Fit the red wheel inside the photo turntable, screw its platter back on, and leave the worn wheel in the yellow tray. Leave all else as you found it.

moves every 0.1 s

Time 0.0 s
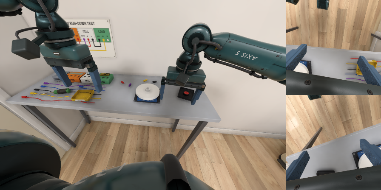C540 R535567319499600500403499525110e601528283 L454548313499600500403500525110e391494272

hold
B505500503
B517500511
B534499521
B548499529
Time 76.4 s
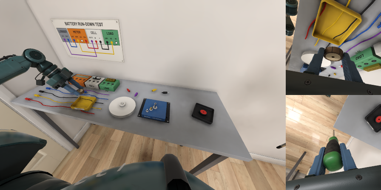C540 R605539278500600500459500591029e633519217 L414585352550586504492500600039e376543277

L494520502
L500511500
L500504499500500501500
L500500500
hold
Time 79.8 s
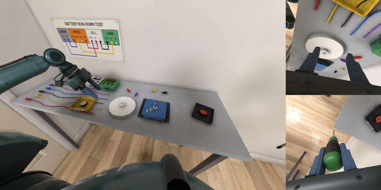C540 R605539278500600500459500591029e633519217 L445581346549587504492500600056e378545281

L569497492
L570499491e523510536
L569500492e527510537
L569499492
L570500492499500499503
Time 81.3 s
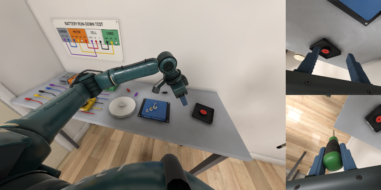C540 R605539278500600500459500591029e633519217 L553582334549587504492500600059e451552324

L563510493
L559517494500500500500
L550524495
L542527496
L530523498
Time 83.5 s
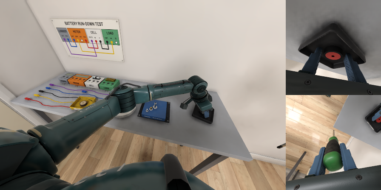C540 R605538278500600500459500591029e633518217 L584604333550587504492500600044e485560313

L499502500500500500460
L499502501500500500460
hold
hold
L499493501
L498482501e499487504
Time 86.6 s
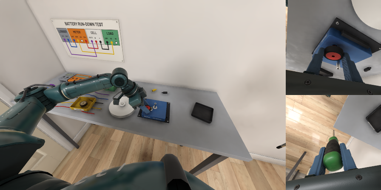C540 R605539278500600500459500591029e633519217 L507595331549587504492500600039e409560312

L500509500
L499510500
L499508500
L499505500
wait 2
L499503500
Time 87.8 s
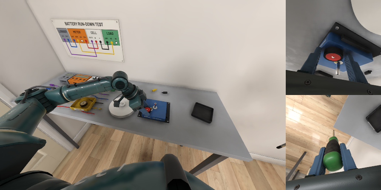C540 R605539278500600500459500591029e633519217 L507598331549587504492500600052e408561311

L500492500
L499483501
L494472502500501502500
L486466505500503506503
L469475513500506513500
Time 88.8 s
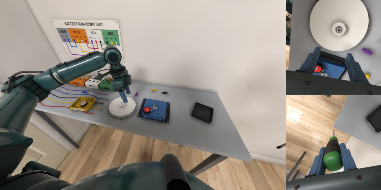C540 R605539278500600500459500591029e633519217 L478586343510600499512500599055e407548313

L473515511502506512500e496496498
L488516505
L498510501
hold
L501501500
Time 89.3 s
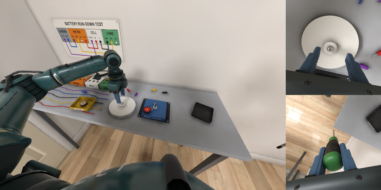C540 R605539278500600500459500591029e633519217 L471591346499600500517500598055e406548312

hold
hold
hold
L499505497500500500496
L497511494500500500493
L497517494
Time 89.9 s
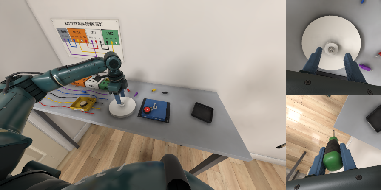C540 R605539278500600500459500591029e633519217 L470593344499600500517500598048e405549312

L498520497
L500519499
L500515500
L500508500
L500503500
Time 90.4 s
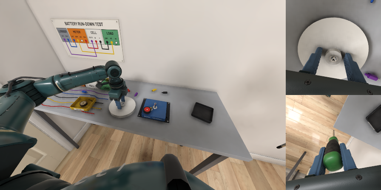C540 R605539278500600500459500591029e633519217 L470601344499600500517500598048e404552311

hold
L500500500500500500460
L500500500500500500460
L500500500500500500460
L500500500500500500464
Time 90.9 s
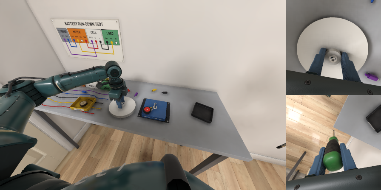C540 R605539278500600500459500591029e633519217 L470601344499600500517500598034e404552311

hold
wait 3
L500491500
L500481500
L501466500
L505455499
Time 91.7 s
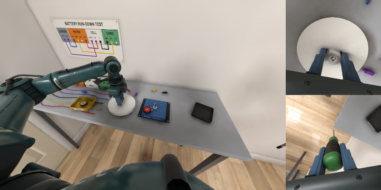C540 R605539278500600500459500591029e633519217 L470594344499600500517500598033e405549311

L520456497
L537464494e530483519
L551480492499500500500e540480522
L558492491e545485521
L560500490e548493517
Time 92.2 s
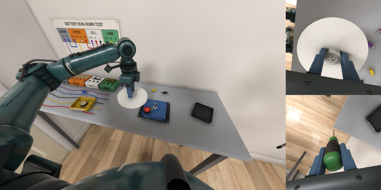C540 R605539278500600500459500591029e633519217 L489579341499600500517501598033e421541320

L560501490e552498515
L556502491e549498510
L548504492e543500507
L531509495e527503503
L513513498e511505501
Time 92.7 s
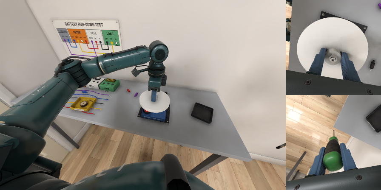C540 R605539278500600500459500591029e633519217 L515582337499600500517500599033e444541325

L502510500
L500504500
hold
hold
L500501502
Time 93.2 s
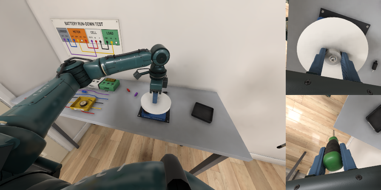C540 R605539278500600500459500591029e633519217 L516584337499600500517500599033e444541325

L500502503
L500504502
L500506500
L500507500
L500507500
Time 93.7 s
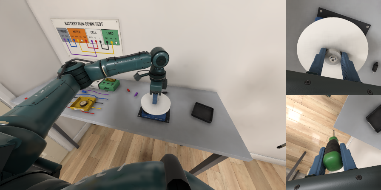C540 R605539278500600500459500591029e633519217 L516587338500600500517500599033e444543325

hold
hold
hold
L500505500500500500509
L500510500
L499515500
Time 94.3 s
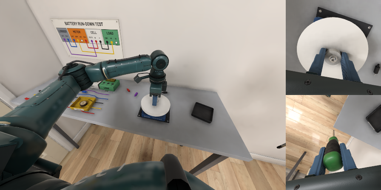C540 R605539278500600500459500591029e633519217 L516590338499600500517500599033e444544325

L499515500
L500510500
L500504500499500500509
L500502500499500500509
hold
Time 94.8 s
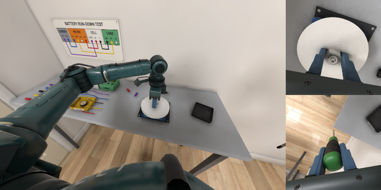C540 R605539278500600500459500591029e633519217 L516593338500600499517501599034e444547325

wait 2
L500501500500500500490
R499500501 L500501500500500501522
R494500504500497500500
R487500509500492500500 L500499500
R477500516500485500500 L499492500
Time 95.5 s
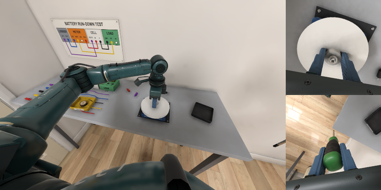C540 R602539280500600500454500589029e633517219 L516593338499600499517501599034e444546325

R469500522500480500500e491478524 L499482500500500498500
R460500528500475500500e487473532 L496470501500500494500
R454500533500471500500e482473540 L493464502498500488500
R451501535500469501500e479477544 L489468503497500482500
R450500536500468501500e475480546 L485477504496500477500
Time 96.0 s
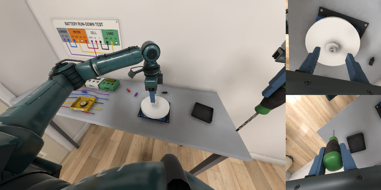C540 R581539295501600500420501560029e625505237 L513580338515599497517500599056e435543324

R450500535500468501500e472483547 L484481505496500475500
R451500535501468500500e469487546 L483482505495500475500
R451501536501468501500e466491546 L485482504496500476500
R451501536500468501500e463495545 L486484504496500478500
R451500535500469500500e460498543 L489488503497500484500
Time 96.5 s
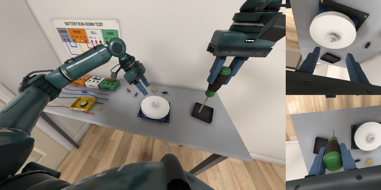C540 R556540313500600499400500506029e609499261 L506571340554583491517500599056e413551316

R451500536501469500500e456501541 L492491503498500489500
R451500536501469500500e454503537 L496495501499500494500
R452500535501469501500e451505534
R452500534500469500500e448507530
R456501532501471500500e448509526
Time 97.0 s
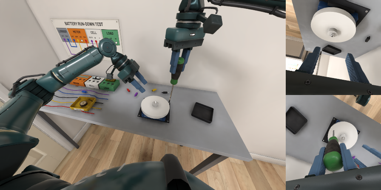C540 R530540331500600499413500452029e583501280 L503568341563577489517500599056e408553313

R469503523501480500500e463507516
R485504512501490500500e482508509
R493504507501494500500e492515510
R492505506501494500500e493530517
R490505506500494500500e487547523
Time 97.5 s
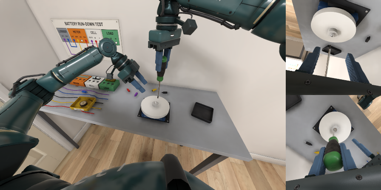C540 R519542338500600500426500432029e572509288 L503568341563577489517500599056e408553313

R495508505e489546519
R500514503e498526509
R501513501e505508501
hold
hold
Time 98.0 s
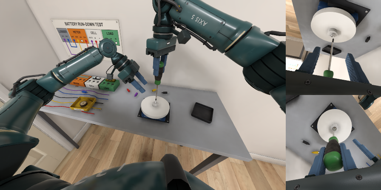C540 R518548339500600500428500430029e571521293 L503569341563577489517500599056e408553313

hold
hold
hold
R499502497
R499503494e506498498
R499503495e505496498
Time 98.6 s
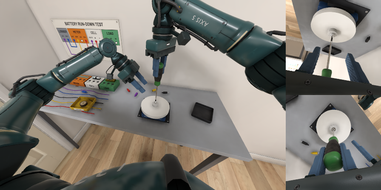C540 R518548338500600500428500430029e572521292 L503569341563577489517500599056e408553313

R500502498e503495498
R500504500e503496498
R500505500e504497498
R500505499e502496499
R500506499499501500500e501496499
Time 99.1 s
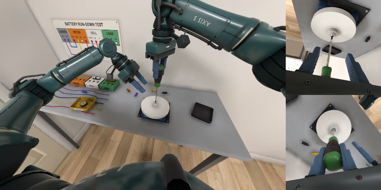C540 R518550338500600501428501431029e573518292 L503569341563577489517500599056e408553313

R500506500499507500500
R500506500499517501500
R501506500499535501500e503493497
R501506500499552501500e502489496
R501505501499561500500
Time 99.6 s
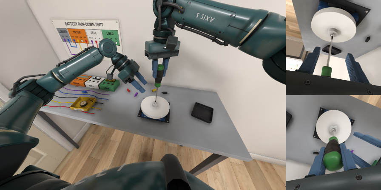C540 R518550338500600501402500480029e574514290 L503569341563577489517500599056e408553313

R501505500499563500500
R502505500499563500500
R502505499500564500500
R502505499499564500500
R502505499499563499500
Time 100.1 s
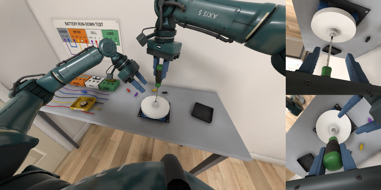C540 R519550338499600501439499579029e575511289 L503568341563577489517500599056e409553313

R501505499499563499500
R501505499499562499500e500491496
R501505498499562499500
R501505498499563499500
R501506498499564498500
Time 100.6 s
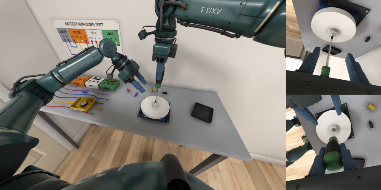C540 R519550337498600501544500590029e575507287 L503569341563577489517500599056e409553313

R501506498498563499500
R501506498498563498500
R500506498498563498500
R500506498498563498500e492489495
R500506498497563499500
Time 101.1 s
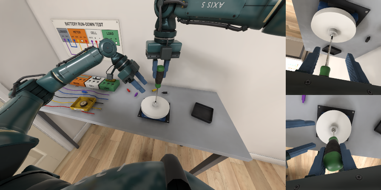C540 R518550337499600502600501500029e574502284 L503569341563577489517500599056e408553313

R500506498497563499500
R499506498497562499500
R499506498497562499500
R499506499497563499500
R499506499497564499500
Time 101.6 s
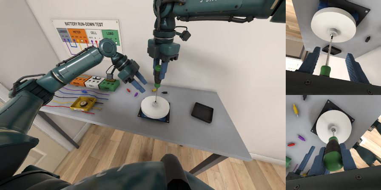C540 R518550338499600503545503411029e570496281 L503568341563577489517500599056e408553313

R499506499497562499500
R500506499497563500500
R500506499497560500500
R500506499497551500500e488493496
R499506499498540500500
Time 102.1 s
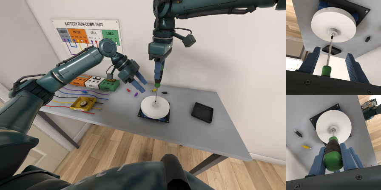C540 R518550338500600502448501414029e565491278 L503568341563577489517500599056e409553313

R499506498498534500500e486492494
R499506498497531500500e469483485
R499506498497526500500e458481481
R499504498498520500500e460487483
R499499498e477495492
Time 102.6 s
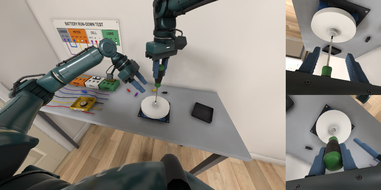C540 R518550338500600502416501445029e551483271 L503568341563577489517500599056e409553313

R499495499498499500500e497500500
R499493498498482500500e517505509
R499495499499467500500e525509512
R500498500500452501500
R499500499500442501500
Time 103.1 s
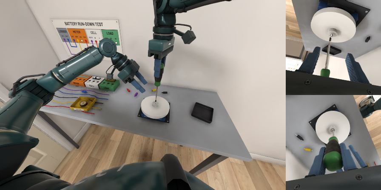C540 R518548338500600500455500411029e557486274 L503568341563577489517500599056e408553313

R499500498500439500500
R499500498500438500500
R500500499500438501500
R501500499500438501500
R501500499500438500500
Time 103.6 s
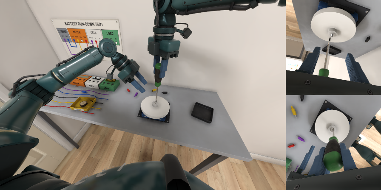C540 R518548337500600500560500420029e565491278 L503568341563577489517500599056e408553313

R500500499500437500500
R501500499500437501500
R502500500500437501500
R502500500500437500500
R501500500500437500500
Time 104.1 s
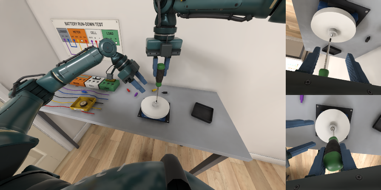C540 R518548337500600500598500519029e571497282 L503569341563577489517500599056e408553313

R501500500499438500500e504509505
R501500501499437500500
R500500501500438501500
R501500501500438501500
R501500502500437501500
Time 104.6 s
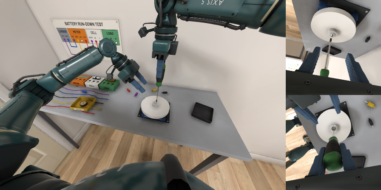C540 R519548337500600500527500596029e573503285 L503568341563577489517500599056e408553313

R500500502500438500500e500508505
R499500502500437500500
R499500501500437500500
R499500501499437500500
R499500501499438500500
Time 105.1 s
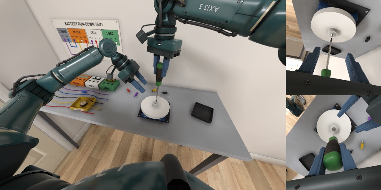C540 R519548338500600500424500565029e573508287 L503569341563577489517500599056e408553313

R498500500500438500500
R499500500500438500500e500505502
R499500500500437500500
R498500500499440500500
R498500500499447500500
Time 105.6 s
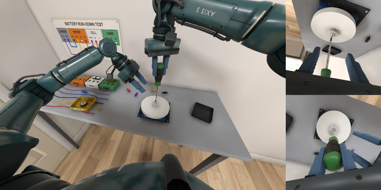C540 R518548338500600500407500463029e573511289 L503569341563577489517500599056e408553313

R499499500500459500500
R500499500500477500500
R500500500500492500500
R500500500
hold
hold
